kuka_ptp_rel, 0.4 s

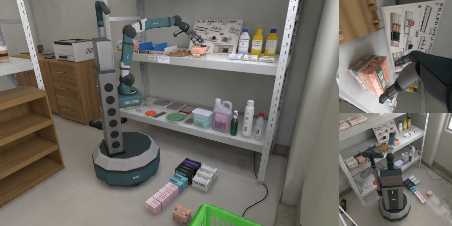R joints 7 2 84 41 -57, 621 -87 1046, 39 -56 -73, 82 58 0, 96, tips 15 -13 123, 21 106 124, 4 107 125. Torso joints 322. Base. Camera -311 -1660 1253, 36 84 -40, 92 -40 -1

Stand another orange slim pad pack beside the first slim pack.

PTP_REL {A1 0.36, A2 0.16, A3 2.37, A4 -1.00, A5 2.44}
